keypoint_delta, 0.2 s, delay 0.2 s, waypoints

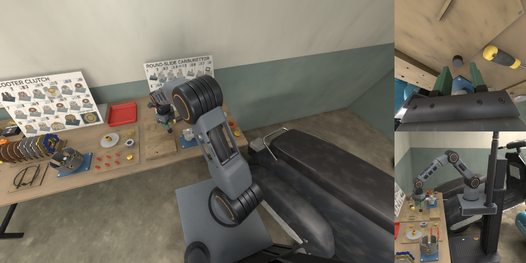R -164 588 489, 3 100 -1, 36 -1 93, 38. Base. Head -17 54. Camera 650, 0 80 59, 100 0 0

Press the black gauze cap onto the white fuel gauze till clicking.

R500516494491499502497500499 B500500500
